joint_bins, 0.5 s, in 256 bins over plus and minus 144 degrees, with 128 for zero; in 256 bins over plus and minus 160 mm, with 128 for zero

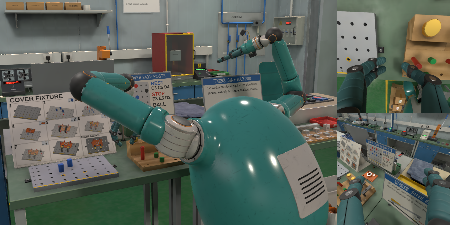R joints 31 89 70 113 96 -96 102, 405 -424 403, 88 21 -42, 28 -96 11, 126, tips 0 -75 146, 12 74 147, -12 74 147. L joints 137 58 -95 99 -68 84 -43, 499 102 101, 0 4 -100, -33 -94 -4, 33, tips 0 26 145, 12 -25 146, -12 -24 146. Torso joints 378. Base. Camera -642 956 547, 70 -67 -23, -70 -72 -1

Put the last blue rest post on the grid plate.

128 128 128 128 128 128 128 255 128 128 128 128 128 128 128 128 128 131 116 130 131 130 125 143 68 128 128 128 128 128 128 128 128 128 128 128 128 128
